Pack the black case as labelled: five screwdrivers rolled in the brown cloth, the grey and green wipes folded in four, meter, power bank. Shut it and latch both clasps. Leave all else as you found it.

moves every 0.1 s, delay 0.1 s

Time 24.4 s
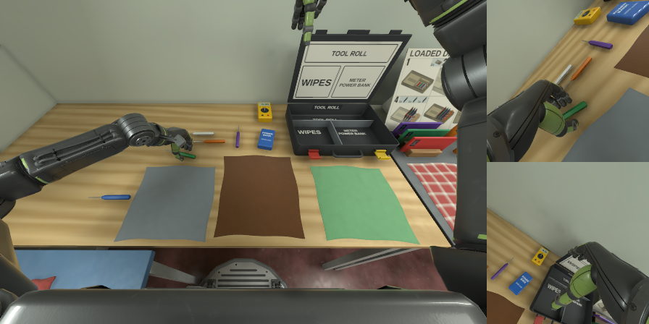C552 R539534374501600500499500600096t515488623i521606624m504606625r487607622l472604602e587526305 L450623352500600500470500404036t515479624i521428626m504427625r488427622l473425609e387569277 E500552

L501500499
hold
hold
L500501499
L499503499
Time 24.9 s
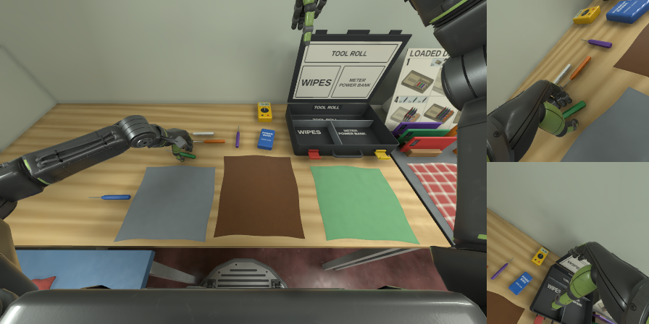C552 R539534374501600500499500600096t515488623i521606624m504606625r487607622l472604602e587526305 L450624352500600500470500404036t515479624i521428626m504427625r488427622l473425609e387570277 E500552

hold
L500502499
hold
Lt499500500i500500499
Lt499496500i500504500m500504501r500504500l500504500
L500500499t500491499i500505499m500501500
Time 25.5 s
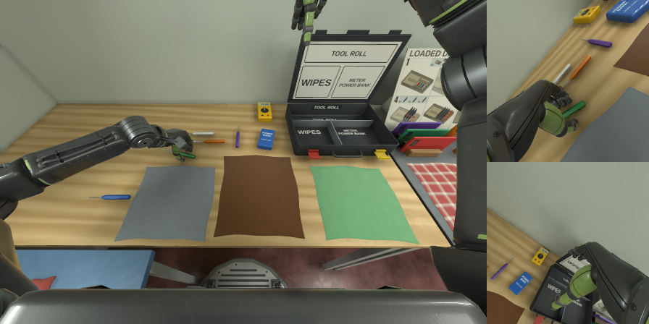C552 R539534374501600500499500600096t515488623i521606624m504606625r487607622l472604602e587526305 L450624353500600500470500405036t515479624i521428625m504427625r488427622l473425609e387570277 E500552

L500498499t501486497i500507499m500502499r500506500l500506500
L500497499t502479494i500511497m500505498r500506500l500506500
L500497499t502482495i500510498m500506499
Lm500505499r500503500l500504500
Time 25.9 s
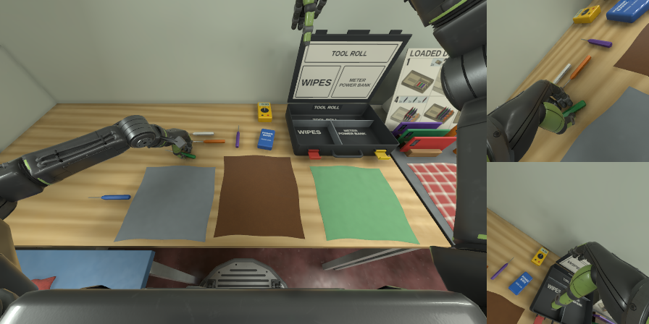C552 R539534374501600500499500600096t515488623i521606624m504606625r487607622l472604602e587526304 L450624352500600500470500404012t516462621i521438624m504432624r488434622l472432609e387570277 E500552

Lt499514504i500494502m500502501r500505500l500506500
Lm500502501r500505500l500506500
Lr500505500l500506500
Lm500504501r500505500l500506500
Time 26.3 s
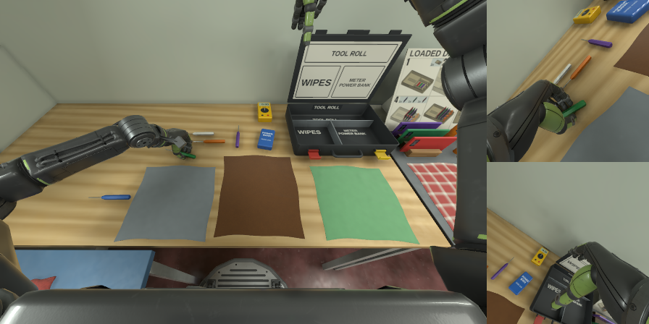C552 R539534374501600500499500600096t515488623i521606624m504606625r487607622l472604602e587526305 L450623352500600500470500404022t516471624i521434625m504436625r488439622l472438610e387570277 E500552

Lm500504500r500505500l500506500
Lm500504500r500505500l500506500
Lm500505500r500505500
Lm500505500r500505500
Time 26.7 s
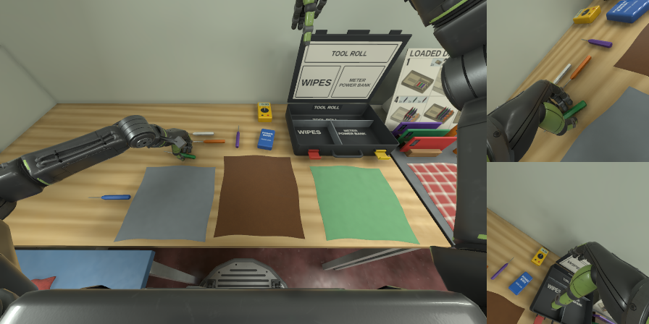C552 R539534374501600500499500600096t515488623i521606624m504606625r487607622l472604602e587526305 L450624352500600500470500404023t515474624i521433625m504440625r488445622l472446610e387570277 E500552

Lm500505500
Lm500505500
Lm500505500
Lt500493499i500503499m500501499r500495500l500496500
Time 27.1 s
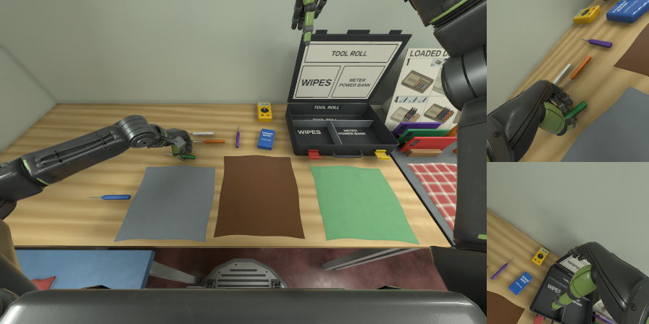C552 R539534374501600500499500600096t515488623i521606624m504606625r487607622l472604602e587526305 L450624352500600500470500404020t515474624i521433625m504446625r488449622l472447610e387570277 E500552

Lt500496500i500502500m500501500r500498500l500498500
Lt500493500i500505500m500502500r500501500l500501500
Lt499500500m499500500
Li500505500r500502500
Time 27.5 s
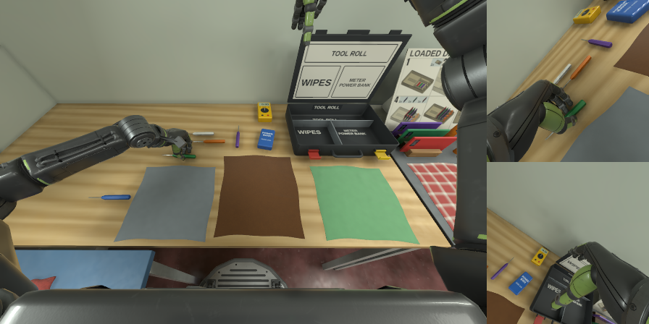C552 R539534374501600500499500600096t515488623i521606624m504606625r487607622l472604602e587526305 L450623352500600500470500404014t516471625i521436625m504447626r488448622l472446610e387570277 E500552

Li500505500m500499500
Li500505500
L500496499i500505500m501500500
L501491499i500505500
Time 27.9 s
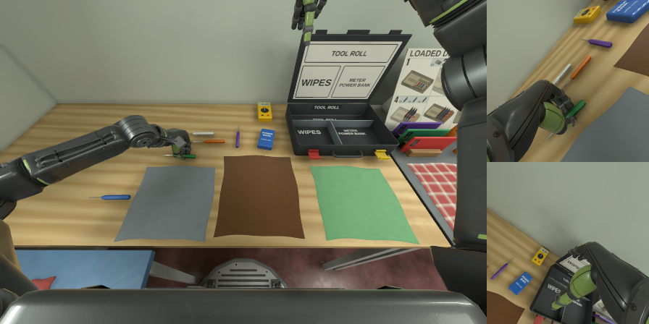C552 R539534374501600500499500600096t515488623i521606624m504606625r487607622l472604602e587526305 L450623352500600500470500404013t515472624i521442626m504446626r488449622l472447610e387570277 E500552

L501485499i500505500
L501479499i500506500
L507476497t501490498i500504498m500503499
L518477494t500494500i500503499m500503500
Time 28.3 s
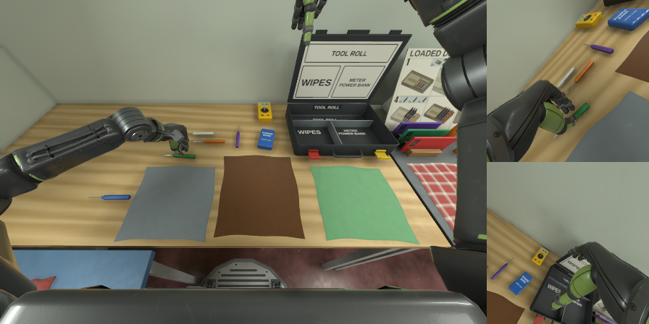C552 R539534374501600500499500600096t515488623i521606624m504606625r487607622l472604602e587526305 L450616352500600500471500404009t515471624i521448626m504446625r488449622l472447610e386568277 E500552

L529483490t500495501
L537491488t500497501e516500520
L542496487500499500500t500495501e520502523
L543497487t500494500e523504524
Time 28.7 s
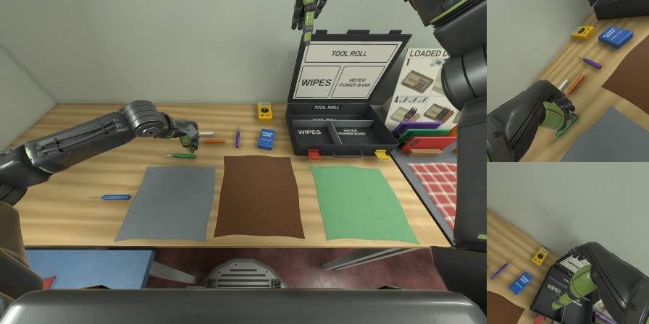C552 R539534374501600500499500600096t515488623i521606624m504606625r487607622l472604602e587526305 L464611348500600500471500404000t515464625i521450625m504449625r488449622l472447610e390567283 E500552

L542499486500499500500t500494500
L542499486t501492497i499503499m500502499
L542498487t501485494i499508497m500504498
L542498487500499500500t502485494i499509497m500504498
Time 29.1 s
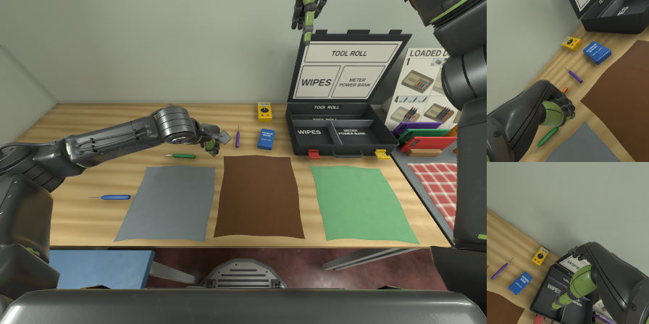C552 R539534374501600500499500600096t515488623i521606624m504606625r487607622l472604602e587526304 L482610343500600501472501404000t515459624i521449625m504450625r488449622l472447610e401569293 E500552

L542498486t501495499i500504499m500501500
L542499486t501498499i500503499e537502520
L541499487500499500500
L541498487t500498499i500502499
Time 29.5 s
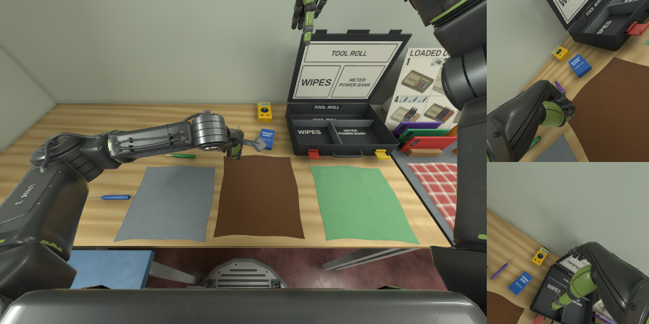C552 R539534373501600500499500600096t515488623i521606624m504606625r487607622l472604602e587526304 L501610337500600501473501404000t515459624i521449626m504451625r488449622l472447610e416571303 E500552

L539501487t500497499
L536505488500500500500
L529511490
L521515493
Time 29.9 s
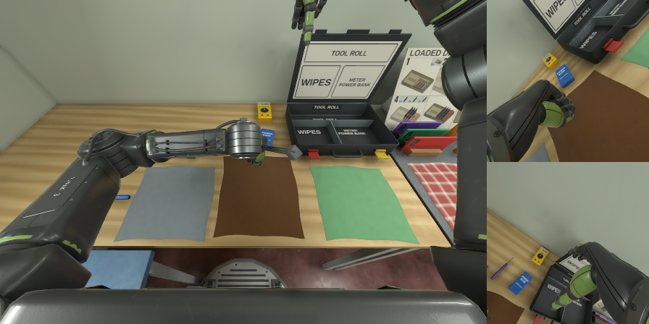C552 R539534373500600500499500600096t515488623i521606624m504606625r487607622l472604602e587526304 L517612333500600500474500403000t515459624i522449625m504451625r488449622l472447610e433573308 E500552

L514515495t501496499i499503499e513506500
L508512496
L504507497
hold
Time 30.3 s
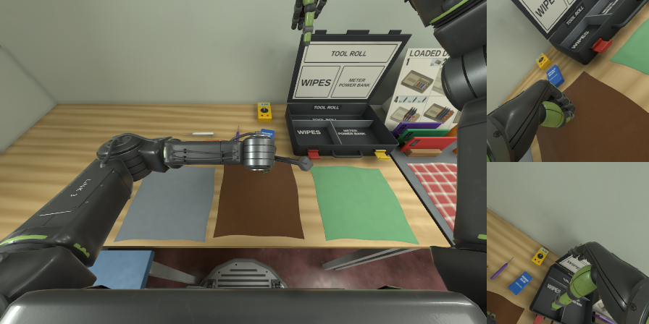C552 R539534373500600500499500600096t515488623i521606624m504606625r487607622l472604602e587526304 L523618331500600500474500403000t515459624i521449625m504451625r488449622l472447610e440576309 E500552

hold
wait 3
L498499500
hold
hold
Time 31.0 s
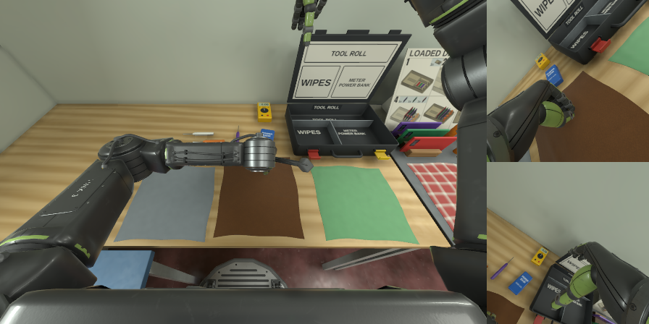C552 R539534373500600500499500600096t515488623i521606624m504606625r487607622l472604602e587526304 L523619331500600500474500403000t515459624i521449625m504451625r488449622l472447610e440577308 E500552

hold
Lt500498499i500499500m500499500
Lt500510502i501485503m500492502r500503497l501501499
Lt500525504i502470504m500472505r502514483l506509493
Lt500543501i502458501m501460503r503516461l510517475
Lt501537499i502462497m502454498r502507453l507514459
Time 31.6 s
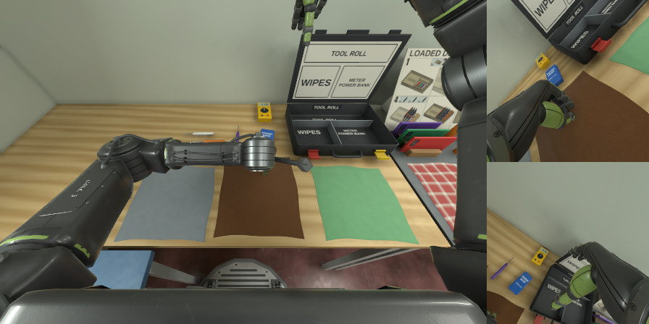C552 R539534373500600500499500600096t515488623i521606624m504606625r487607622l472604602e587526304 L523619331500600500474500403015t515468626i522435629m504441628r489455617l474450608e440577308 E500552

Lt501531495i501476496r500497464l502505462
Lt500517496i500487496l499498477
Li500494498m501494498
Ll500500497
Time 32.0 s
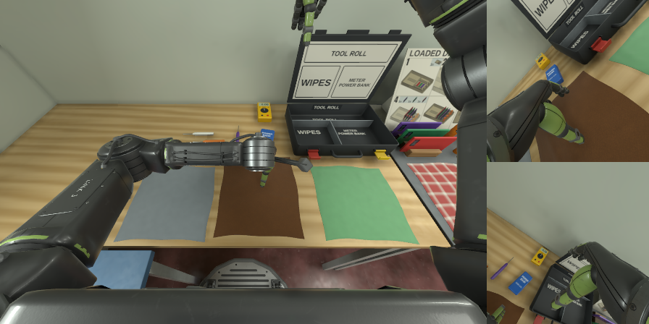C552 R539534373500600500499500600096t515488623i521606624m504606625r487607622l472604602e587526304 L523619331500600500474500403096t515509624i524398625m506396626r490461568l480463564e440577308 E500552

L496497500500499500500t500496501i500504501m500504500r500499499l500499497
L483488503501498500500t500490503i500506502m500502501r500499498l500499497
L470479507502497500500t500491501i500507501m500505500r500499499
L464477509502497499500i500505500m500504500
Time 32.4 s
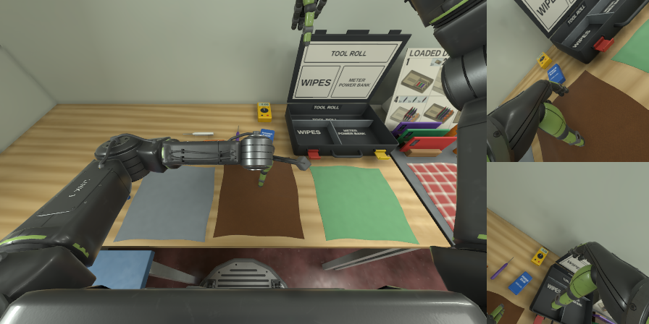C552 R539534373500600500499500600096t515488623i521606624m504606625r487607622l472604602e586526304 L520617332500600501475501403096t515508624i524398625m506397626r490460566l479462560e437576308 E500552

L462481509502497499500t500493499i500509499m500510499e465488494
L460487510t500497500i500503500m500504500
L459492511501499500500t500495500i500504500m500510500
L459497512501499500500t500495500i500505500m500505500
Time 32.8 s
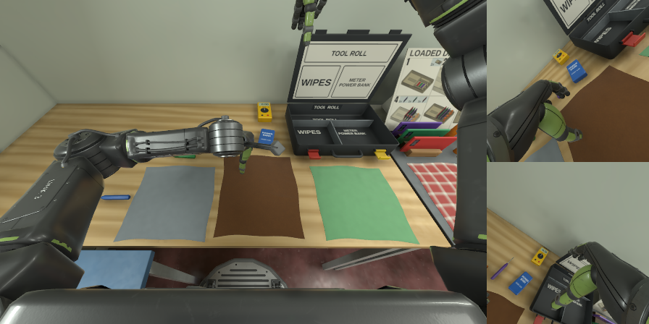C552 R539534373500600500499500600096t515488623i521606624m504606625r487607622l472604602e587526304 L504609336501600504479504402078t515499624i523407625m506405625r490459566l479461560e422571305 E500552

L459501512i500509500m500510500
L460502512501499500500t500496500i500504500m500505500e466495480
L459501512t500495500i500504500m500505500
L459501512i500504500m500505500
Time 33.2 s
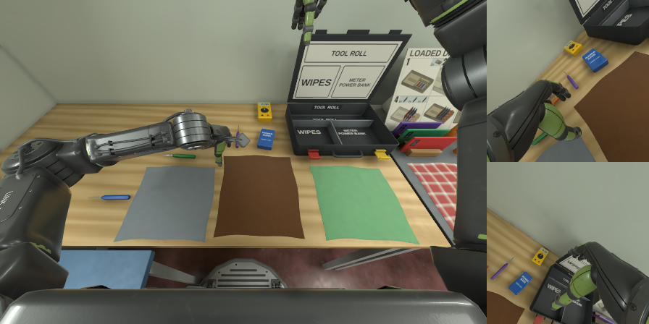C552 R539534373500600500499500600096t515488623i521606624m504606625r487607622l472604602e587526304 L486609342501600505481505402066t515494624i523414626m506414625r490459566l479461560e406570297 E500552

L460502512501499500500t500490500i500509500m500505500
L460502512t500496500i500504500m500505500
L461501512501499500500t500496500i500504500m500505500
L465501510t500497500i500505500m500505500
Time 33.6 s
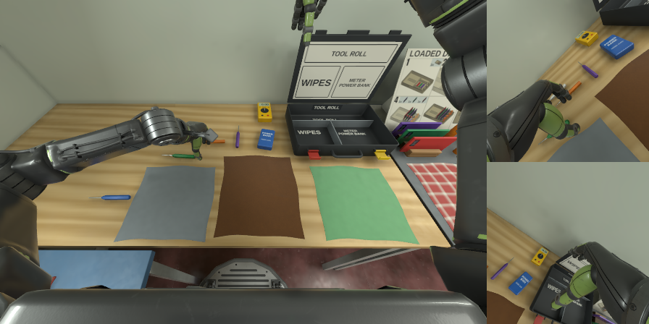C552 R539534374501600500499500600096t515488623i521606624m504606625r487607622l472604602e587526305 L468610347501600506482506402052t515486624i523421626m506419625r490459566l479461560e394568286 E500552

L470501509t500496500m500505500
L476500507501499500500t500496500i500505500m500505500
L481500505t500496500i500503500e492494491
L487500503t500496500
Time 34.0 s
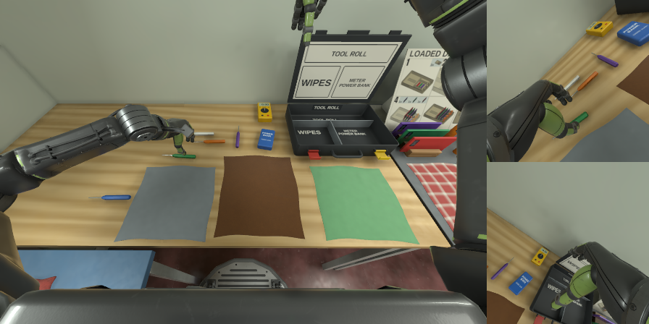C552 R539534374501600500499500600096t515488623i521606624m504606625r487607622l472604602e587526305 L454611352501600507483507402043t515483624i523425626m506425625r490459566l479461560e387567279 E500552

L492499502i500503499m500502499
Lt501490499i500506499m500505499r500500498l500499498
Lt500499500i501500500m500501500r500501500l500499500
L501499499i500498500m500499500r500500501
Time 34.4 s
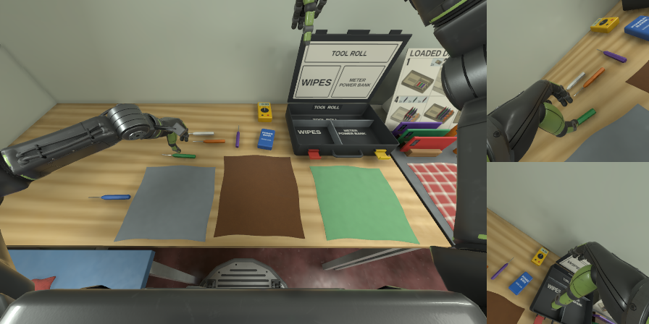C552 R539533374501600500499500600096t515488623i521606624m504606625r487607622l472604602e587526305 L450611353501600507483507402034t515478624i523430625m506429625r490459566l479461559e385565277 E500552

Lr500500501l500500501
Li500499500
hold
L502499499
hold
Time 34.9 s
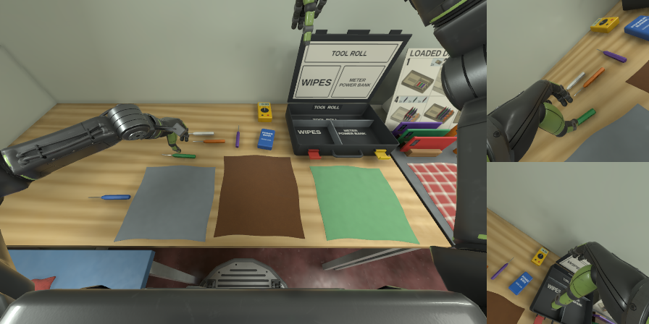C552 R539534374501600500499500600096t515488623i521606624m504606625r487607622l472604602e587526305 L450611353501600507483507402036t515479624i524428625m506428625r490460566l478461560e385565277 E500552

hold
L500500499499499500500t500499500i500501500
L497511497497495500500m500501501
L494522496495492500500
